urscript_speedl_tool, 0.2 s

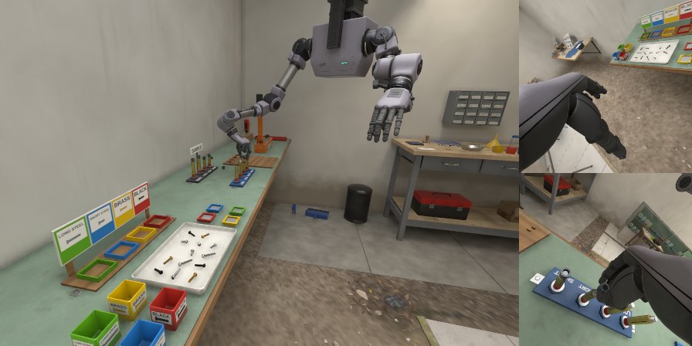R -84 350 1398, 3 100 -2, 97 -3 -25, 12, tips 14 32 124, 22 59 125, 5 59 125, -12 43 55, -28 40 51. L 365 110 738, 0 100 0, 66 0 75, 96, tips 15 12 123, 26 -105 124, 5 -106 125, -16 -106 122, -40 -102 103. Base. Camera 464, 1 31 95, 100 -2 0

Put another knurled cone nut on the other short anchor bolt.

speedl(in_tool([0.000, 0.000, 0.000, 0.00, 0.00, 0.00]), a=5) # right
rq_move(255) # right
set_thumb([0.000, 0.000, 0.000]) # right
set_index([0.000, 0.000, 0.000]) # right
set_middle([0.000, 0.000, 0.000]) # right
set_ring([0.000, 0.000, 0.000]) # right
set_little([0.000, 0.000, 0.000]) # right
speedl(in_tool([0.000, 0.000, 0.000, 0.00, 0.00, 0.00]), a=5) # left
rq_move(0) # left
set_thumb([0.000, 0.000, 0.000]) # left
set_index([0.000, 0.000, 0.000]) # left
set_middle([0.000, 0.000, 0.000]) # left
set_ring([0.000, 0.000, 0.000]) # left
set_little([0.000, 0.000, 0.000]) # left
set_base([0.000, 0.000, 0.00])
